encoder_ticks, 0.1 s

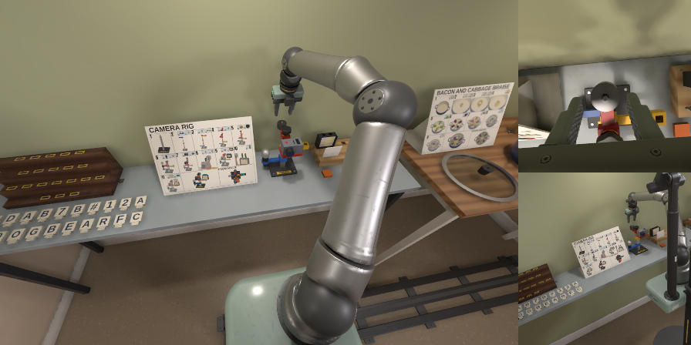R joints 36 43 51 73 -37 64 14, 693 -84 270, 26 0 -97, -1 -100 0, 49. Torso joints 533. Base. Camera 8 137 721, 64 -11 -76, -17 -99 0
2463,2539,2628,2874,1631,2780,2209,49,533,0,0,2048

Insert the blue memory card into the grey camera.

2465,2540,2628,2874,1632,2779,2208,49,533,0,-6,2048
